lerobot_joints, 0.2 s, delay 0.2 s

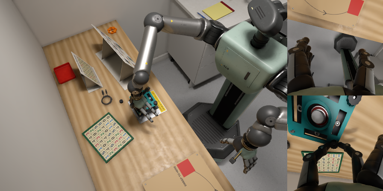R joints 117 30 -129 87 -64 26 40, 597 -224 121, -1 5 -100, -27 96 5, 19, tips 0 -23 147, 23 103 128, 0 14 148, -23 103 128. L joints 151 47 -132 120 -78 36 -118, 440 282 277, 0 0 -100, 0 -100 0, 126, tips 0 76 145, 23 -74 147, 0 -74 147, -23 -74 147. Torso joints 698. Base. Camera 888 263 1222, -29 -43 -86, -80 61 -4
{"right_j1.pos": 116.8, "right_j2.pos": 29.7, "right_j3.pos": -128.9, "right_j4.pos": 87.3, "right_j5.pos": -64.0, "right_j6.pos": 26.4, "right_j7.pos": 39.8, "right_grip.pos": 15, "right_thumb_x.pos": 0.0, "right_thumb_y.pos": -22.6, "right_thumb_z.pos": 146.6, "right_index_x.pos": 23.0, "right_index_y.pos": 103.1, "right_index_z.pos": 128.5, "right_middle_x.pos": 0.0, "right_middle_y.pos": 14.3, "right_middle_z.pos": 148.2, "right_ring_x.pos": -23.0, "right_ring_y.pos": 103.1, "right_ring_z.pos": 128.5, "left_j1.pos": 150.7, "left_j2.pos": 47.2, "left_j3.pos": -131.8, "left_j4.pos": 120.1, "left_j5.pos": -77.8, "left_j6.pos": 35.9, "left_j7.pos": -118.0, "left_grip.pos": 100, "left_thumb_x.pos": 0.0, "left_thumb_y.pos": 75.7, "left_thumb_z.pos": 144.9, "left_index_x.pos": 23.0, "left_index_y.pos": -74.1, "left_index_z.pos": 146.5, "left_middle_x.pos": 0.0, "left_middle_y.pos": -74.1, "left_middle_z.pos": 146.5, "left_ring_x.pos": -23.0, "left_ring_y.pos": -74.1, "left_ring_z.pos": 146.5, "t1.pos": 697.9, "forward.pos": 0.0, "left.pos": 0.0, "turn_left.pos": 0.0}

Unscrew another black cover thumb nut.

{"right_j1.pos": 116.3, "right_j2.pos": 27.4, "right_j3.pos": -129.3, "right_j4.pos": 84.9, "right_j5.pos": -66.3, "right_j6.pos": 28.3, "right_j7.pos": -14.3, "right_grip.pos": 4, "right_thumb_x.pos": 0.0, "right_thumb_y.pos": -16.3, "right_thumb_z.pos": 139.7, "right_index_x.pos": 23.0, "right_index_y.pos": 103.4, "right_index_z.pos": 128.3, "right_middle_x.pos": 0.0, "right_middle_y.pos": 10.0, "right_middle_z.pos": 143.3, "right_ring_x.pos": -23.0, "right_ring_y.pos": 103.4, "right_ring_z.pos": 128.3, "left_j1.pos": 150.8, "left_j2.pos": 47.2, "left_j3.pos": -131.8, "left_j4.pos": 120.0, "left_j5.pos": -77.9, "left_j6.pos": 36.0, "left_j7.pos": -118.1, "left_grip.pos": 100, "left_thumb_x.pos": 0.0, "left_thumb_y.pos": 75.8, "left_thumb_z.pos": 144.9, "left_index_x.pos": 23.0, "left_index_y.pos": -74.1, "left_index_z.pos": 146.5, "left_middle_x.pos": 0.0, "left_middle_y.pos": -74.1, "left_middle_z.pos": 146.5, "left_ring_x.pos": -23.0, "left_ring_y.pos": -74.1, "left_ring_z.pos": 146.5, "t1.pos": 697.1, "forward.pos": 0.0, "left.pos": 0.0, "turn_left.pos": 0.0}
